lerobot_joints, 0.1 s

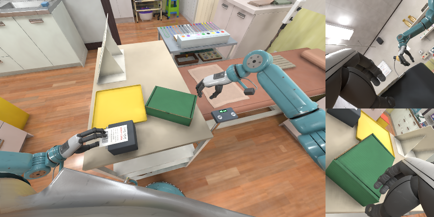R joints 66 27 -50 79 81 -76 -47, 559 -106 135, 7 0 -100, 12 99 1, 34, tips 15 23 124, 21 71 126, 4 71 125. L joints 10 84 -79 105 46 74 -5, 282 300 79, 60 -62 -49, -34 36 -87, 34, tips 15 -20 124, 21 -69 125, 4 -70 125. Torso joints 288. Base. Head 12 54. Camera 147 15 553, 57 12 -81, 21 -98 0
{"right_j1.pos": 66.0, "right_j2.pos": 27.1, "right_j3.pos": -50.4, "right_j4.pos": 78.9, "right_j5.pos": 80.9, "right_j6.pos": -75.9, "right_j7.pos": -47.1, "right_grip.pos": 35, "right_thumb_x.pos": 15.1, "right_thumb_y.pos": 22.6, "right_thumb_z.pos": 124.4, "right_index_x.pos": 21.4, "right_index_y.pos": 71.4, "right_index_z.pos": 125.8, "right_middle_x.pos": 4.2, "right_middle_y.pos": 70.9, "right_middle_z.pos": 125.1, "left_j1.pos": 10.1, "left_j2.pos": 84.5, "left_j3.pos": -79.1, "left_j4.pos": 104.6, "left_j5.pos": 45.7, "left_j6.pos": 74.0, "left_j7.pos": -5.0, "left_grip.pos": 36, "left_thumb_x.pos": 15.4, "left_thumb_y.pos": -20.0, "left_thumb_z.pos": 124.2, "left_index_x.pos": 20.7, "left_index_y.pos": -68.6, "left_index_z.pos": 125.1, "left_middle_x.pos": 4.2, "left_middle_y.pos": -69.9, "left_middle_z.pos": 125.3, "t1.pos": 287.9, "forward.pos": 0.0, "left.pos": 0.0, "turn_left.pos": 0.0, "pan.pos": 11.9, "tilt.pos": 54.1}

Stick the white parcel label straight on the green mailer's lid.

{"right_j1.pos": 66.0, "right_j2.pos": 27.1, "right_j3.pos": -50.4, "right_j4.pos": 78.9, "right_j5.pos": 80.9, "right_j6.pos": -75.9, "right_j7.pos": -47.2, "right_grip.pos": 35, "right_thumb_x.pos": 15.3, "right_thumb_y.pos": 22.4, "right_thumb_z.pos": 124.1, "right_index_x.pos": 21.3, "right_index_y.pos": 71.4, "right_index_z.pos": 125.8, "right_middle_x.pos": 4.1, "right_middle_y.pos": 70.9, "right_middle_z.pos": 124.9, "left_j1.pos": 10.1, "left_j2.pos": 84.5, "left_j3.pos": -79.1, "left_j4.pos": 104.6, "left_j5.pos": 45.7, "left_j6.pos": 74.0, "left_j7.pos": -5.0, "left_grip.pos": 28, "left_thumb_x.pos": 15.4, "left_thumb_y.pos": -24.0, "left_thumb_z.pos": 124.2, "left_index_x.pos": 20.7, "left_index_y.pos": -64.6, "left_index_z.pos": 125.1, "left_middle_x.pos": 4.2, "left_middle_y.pos": -64.9, "left_middle_z.pos": 125.3, "t1.pos": 287.9, "forward.pos": 0.0, "left.pos": -0.1, "turn_left.pos": 0.0, "pan.pos": 11.9, "tilt.pos": 54.1}
